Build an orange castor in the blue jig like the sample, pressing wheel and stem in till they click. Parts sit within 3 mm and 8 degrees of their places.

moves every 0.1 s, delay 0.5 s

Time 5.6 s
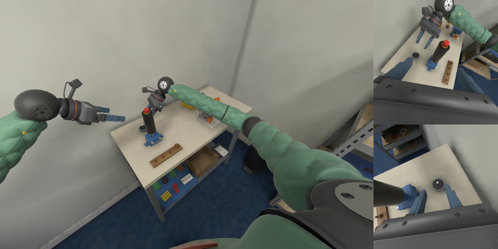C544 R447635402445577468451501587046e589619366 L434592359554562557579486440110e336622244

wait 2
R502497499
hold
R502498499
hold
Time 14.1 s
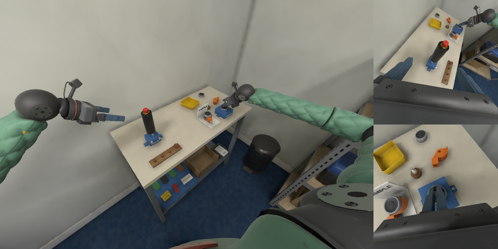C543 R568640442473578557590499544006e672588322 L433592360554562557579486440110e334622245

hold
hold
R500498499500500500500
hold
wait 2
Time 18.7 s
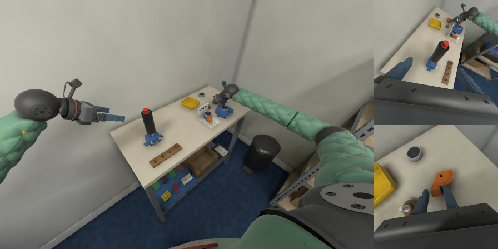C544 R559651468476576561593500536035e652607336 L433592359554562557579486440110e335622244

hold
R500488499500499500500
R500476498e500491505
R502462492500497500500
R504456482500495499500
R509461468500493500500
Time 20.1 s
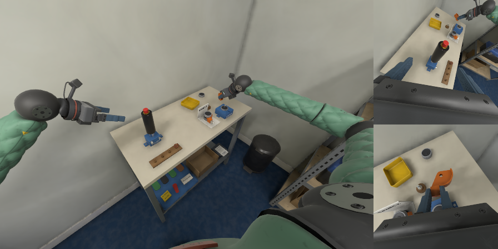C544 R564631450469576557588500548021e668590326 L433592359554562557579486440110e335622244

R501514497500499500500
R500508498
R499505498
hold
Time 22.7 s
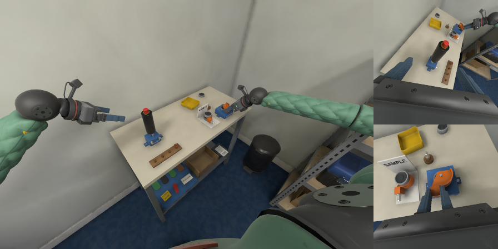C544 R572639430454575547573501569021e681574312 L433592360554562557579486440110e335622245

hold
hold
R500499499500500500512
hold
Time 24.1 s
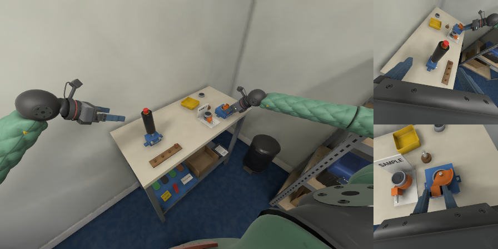C543 R571641430457576550576500565033e681576312 L433592360554562557579486440110e335622245

R474504544501505500520
R473507545501506500500
R473506545501506500500
R474506544501506501500
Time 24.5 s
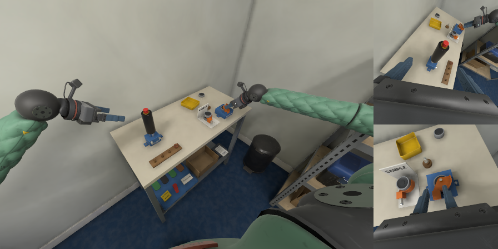C543 R570633433458575551577500564037e679576314 L433592360554562557579486440110e334622245

R474506544502506501500
R474506544502506500500
R474507545502506500500
R475506544502506500500e451516534
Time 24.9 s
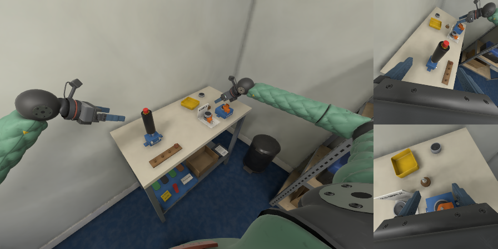C544 R560634451462575554581500558079e667592327 L433592360554562557579486440110e335622244

R477505539501505500500
R484502528501504500500
R491501516
R497499506
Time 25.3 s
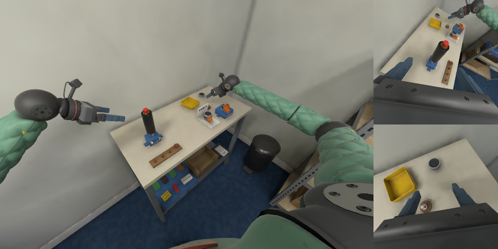C544 R549637470465574558586500551079e649604341 L433592359554562557579486440110e335622244

R499498500501501500500
hold
R500498499
R499501501500500500485
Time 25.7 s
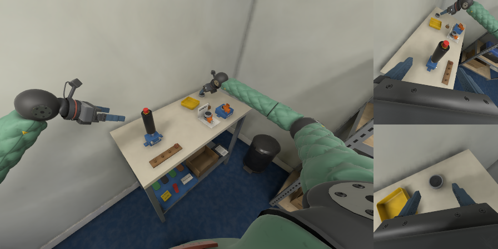C544 R540640486469573561589500545079e634608351 L434592359554562557579486440110e335622244

R497505504
R495510508
R493515513
R492516513
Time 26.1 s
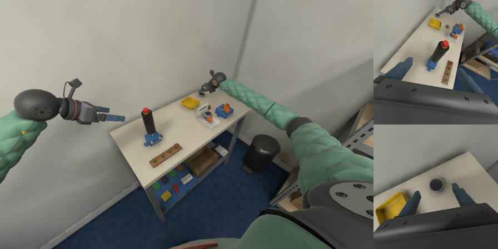C544 R539640488470573562590500544079e632609353 L434592359554562557579486440110e335622244

R494512510
R495508507
R496506505
R498504504
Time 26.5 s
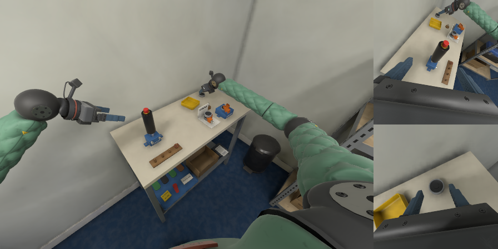C544 R538643490470573562590500544064e629610354 L434592359554562557579486440110e335622244

R498501502
R498500500500500500460
R500499499500500500460
R501498499501500500460
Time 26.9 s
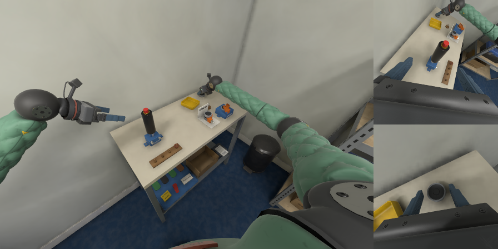C544 R536650495470573562590500544064e624612356 L434592359554562557579486440110e335622244

R501498499501500500460
R500498499500500500490
R500498499500500500490
R499498499500500500490
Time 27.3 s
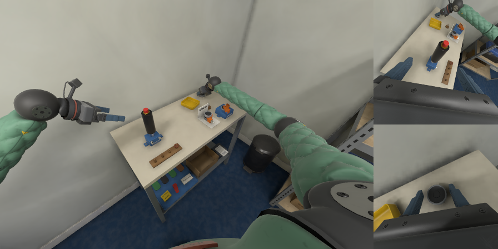C544 R535651496470573562590500544064e622613357 L434592359554562557579486440110e335622244

hold
hold
hold
hold
hold
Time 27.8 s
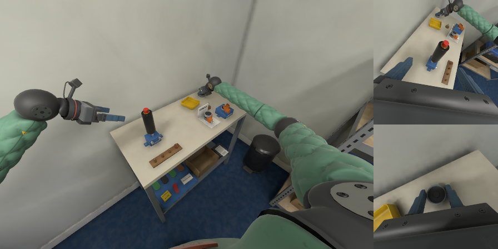C544 R535651497470573562590500544048e622613356 L434592359554562557579486440110e335622244

hold
R500497498
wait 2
R500498499
R500497499
R500488499
R500477498500499500500
R504463492500497500500
R509458483500496500500
R518464470500495500500
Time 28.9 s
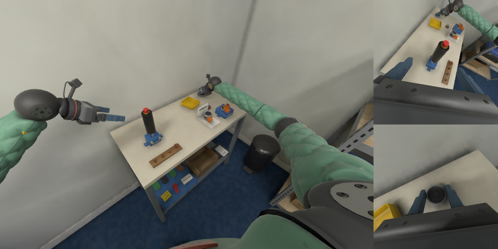C544 R535651496470573562590500544048e622613356 L434592359554562557579486440110e335622244

R524477459500494500500
R528485454499493500500
R528488453499493500500
R528489451499493500500
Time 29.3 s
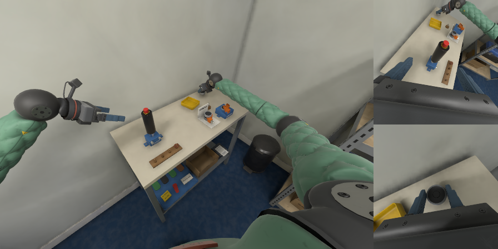C544 R536643495469573561589500546048e624610357 L434592359554562557579486440110e335622244

R527489452500493501500
R528488452500493500500
R529488451500493500500
R528488452500493500500
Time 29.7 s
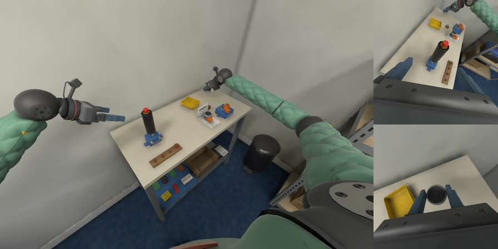C544 R544632481464573559585499553048e641604348 L434592359554562557579486440110e335622244

R527491454500493501500
R520502466499495501500
R512514478499496500500
R505518490
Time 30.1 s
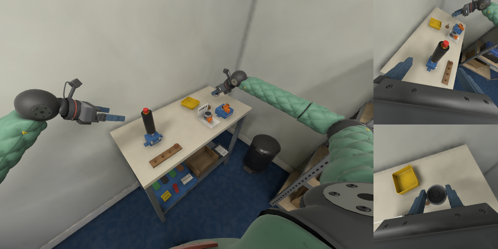C544 R556628461459573555580499560048e660596334 L433592359554562557579486440110e335622244

R501514497
R500508499
R500504498
Re497502504
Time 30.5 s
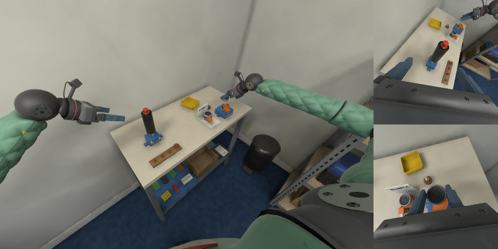C543 R567626444454572551574500567048e675582320 L433592360554562557579486440110e334622245

hold
hold
hold
R499500500
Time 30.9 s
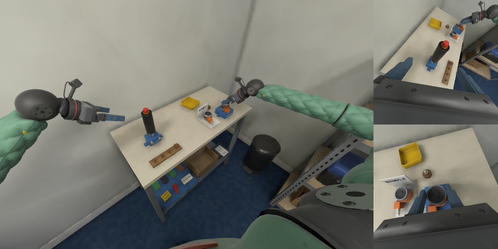C544 R568632441453573550573500569048e676582318 L433592360554562557579486440110e335622244

R498501501501500500500
R498501500
R499501499
R499501499
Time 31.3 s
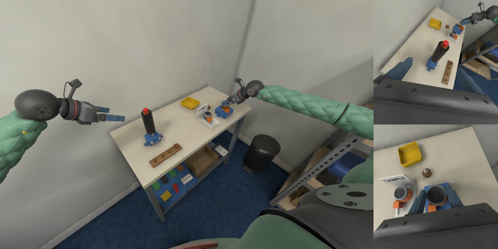C544 R568633441453573550573500569048e676581318 L433592360554562557579486440110e335622245

R499502499
R500502499
R500502499
hold
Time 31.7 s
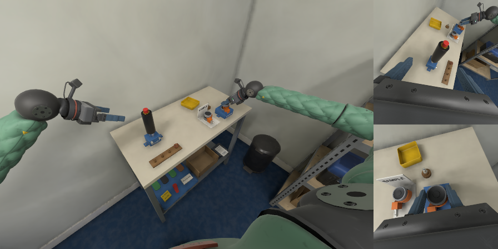C544 R568634442453573550573500569048e676582318 L433592360554562557579486440110e335622244

R499499499
hold
hold
R499501499
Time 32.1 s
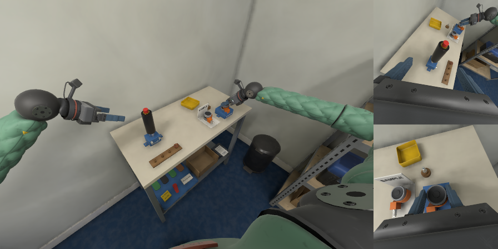C544 R568636442453573550573500569048e676583318 L433592360554562557579486440110e335622245

R500504499
R500505500
R500508500
R500510500
R500512500
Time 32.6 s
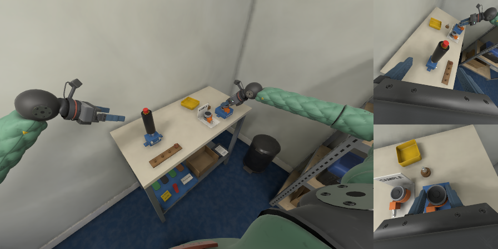C544 R568636442453573550573500569048e675583318 L433592360554562557579486440110e335622245

R500513500
R500514500
R499511499
R499508499
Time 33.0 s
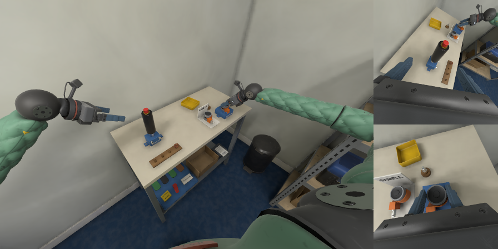C543 R568637443452572551573500569048e676583319 L433592360554562557579486440110e335622245

R499505499
R500502499
hold
hold
R499503499
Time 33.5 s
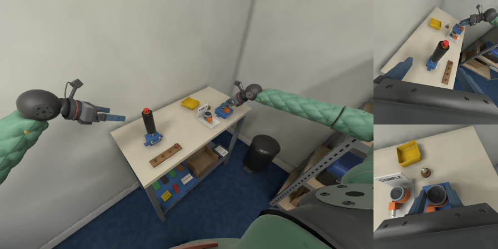C543 R568637443452571551573500569048e676584319 L433592361554562557579486440110e335622246

R499505500
R499508500
R500511500
R500514500
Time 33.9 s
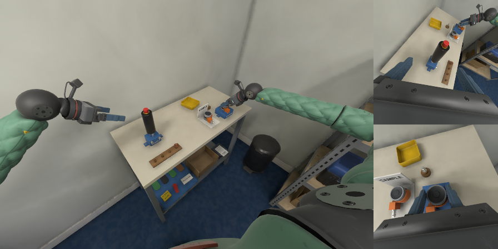C543 R568637442452572550573500569048e676583319 L433592360554562557579486440110e335622245

R499517500
R499519500
R499520500
R500515500
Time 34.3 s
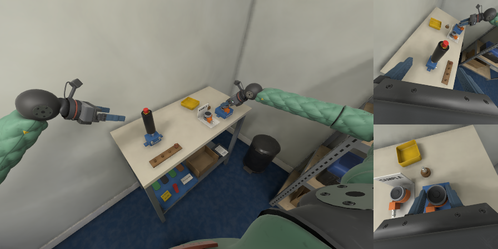C543 R568637443452572551573500569048e675584319 L433592360554562557579486440110e335622246

R500509500
R500504500
R500500499
R499499499
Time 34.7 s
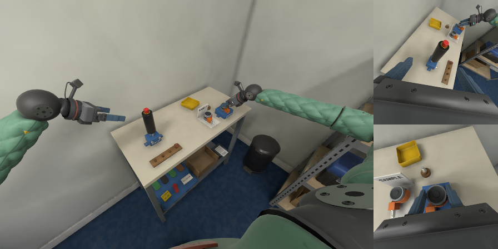C543 R568638443452571552573499568048e676584320 L433592361554562557579486440110e335622246

hold
hold
hold
R499497498
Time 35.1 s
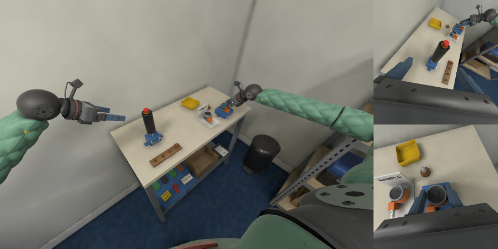C543 R568638443452572551573500569048e676584319 L433592361554562557579486440110e335622246

hold
hold
hold
R500498499500500500513
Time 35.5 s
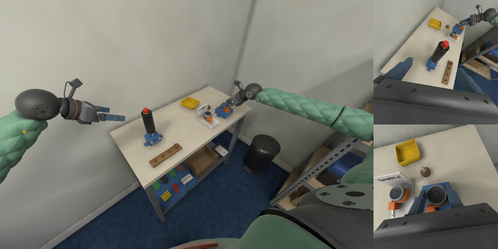C544 R568637442453572550573500569048e675584319 L433592360554562557579486440110e335622245

hold
hold
hold
hold
R500491498
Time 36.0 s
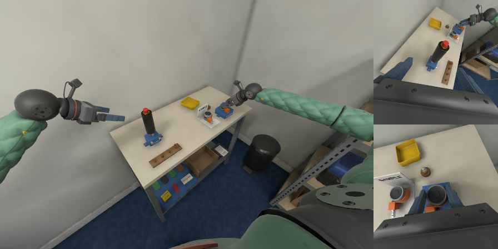C544 R567637442453573550573500569048e675583318 L433592360554562557579486440110e335622244

R500482498500500500470
R491479503499496498500
R479485509497492496500
R467499516496488494500
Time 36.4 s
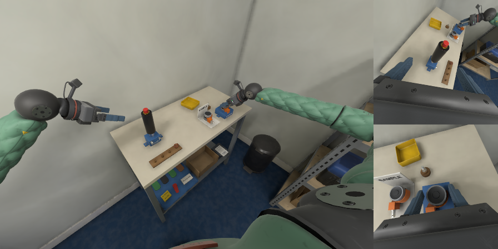C544 R568637442453573550573500569061e675584318 L433592360554562557579486440110e335622245

R460513520495485493500
R460521520495486494500
R465522517496488495500
R475521511498492497500
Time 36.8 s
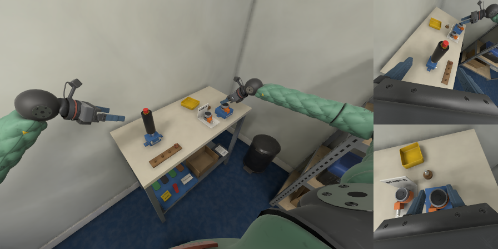C543 R565631443452574547570499571042e675583320 L433592360554562557579486440110e334622245

R482520507499496498500
R489516505
R492511503
R495506502
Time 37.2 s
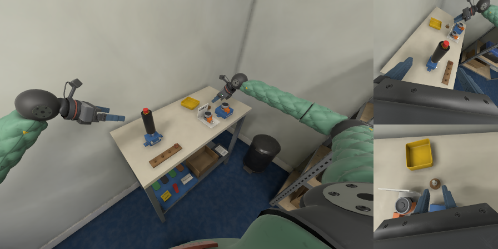C544 R550638451451581532555500584031e660596334 L433592360554562557579486440110e335622244

R498503501
hold
hold
R499498498500500500469
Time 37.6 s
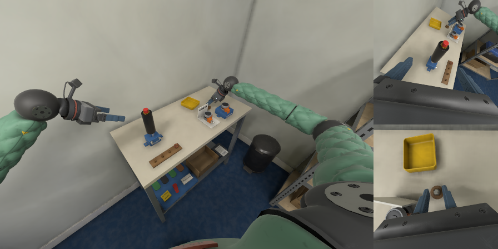C544 R543646455451583528550500587031e650602341 L434592359554562557579486440110e335622244

R499498499
hold
hold
hold
hold
